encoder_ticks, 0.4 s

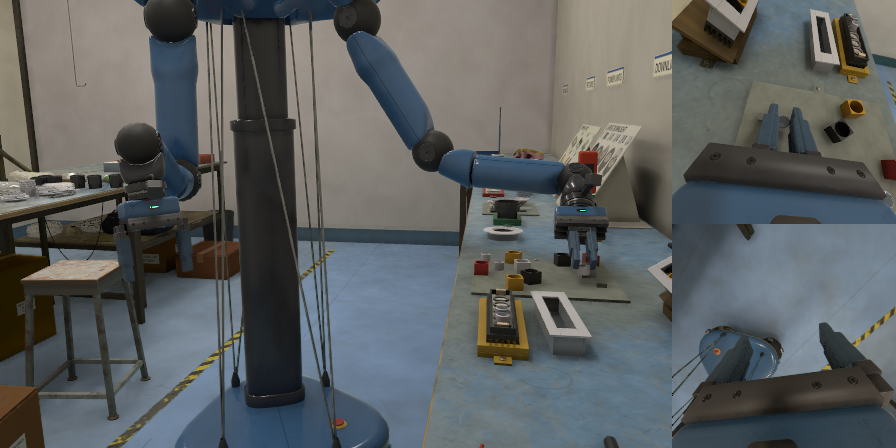R joints 10 0 115 8 -103 147, 463 -254 68, 21 9 -97, 42 -91 1, 94. L joints 51 25 61 54 -78 93, 557 524 47, 72 -37 -59, -46 -89 0, 19. Torso joints 651. Base. Camera 1495 -169 330, -96 22 -19, 23 97 -2
2162,2047,3354,2134,873,3726,94,2628,2338,2737,2663,1158,3111,19,651,0,0,2048

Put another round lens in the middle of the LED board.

2161,2047,3354,2134,873,3726,94,2535,2288,2877,2635,1176,3243,16,651,0,0,2048
